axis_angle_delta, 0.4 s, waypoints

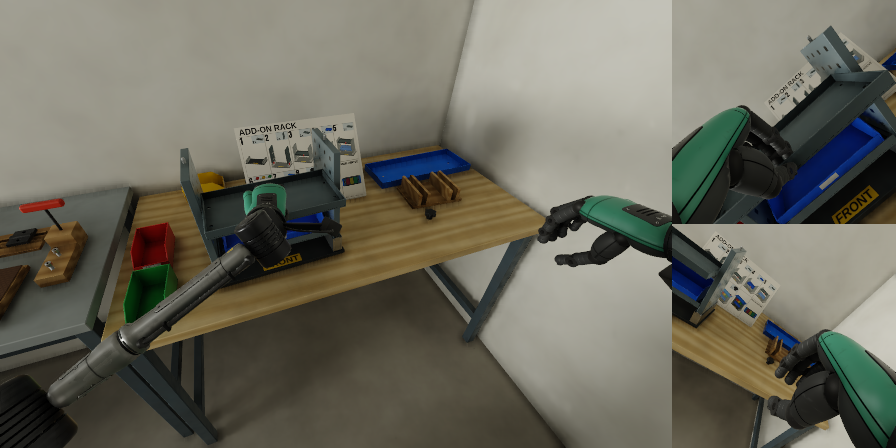R 427 -340 315, 37 12 -92, 88 28 39, 22, tips 15 28 125, 21 65 126, 4 65 125, -13 65 121, -27 67 109. L 593 124 245, 52 13 -85, -84 -12 -53, 0, tips 16 -39 123, 21 -53 125, 4 -49 125, -13 -47 122, -27 -49 109. Base. Head 0 38. Camera 99 0 632, 77 0 -64, 0 -100 0

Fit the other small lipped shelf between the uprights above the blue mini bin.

right position: -0.1 0.0 0.0; thumb: 0.0 0.0 0.0; index: 0.0 0.0 0.0; middle: 0.0 -0.1 0.0; little: 0.0 0.1 0.0
left position: 4.7 1.9 0.2; rotation: 0.18 -0.98 -0.07 0.7; thumb: -0.2 -3.2 -1.6; index: -0.2 3.0 -1.8; middle: 0.1 1.8 -1.4; ring: 0.1 0.4 -0.2; little: -0.1 -0.1 0.0
base: 0.0 0.0 0.0
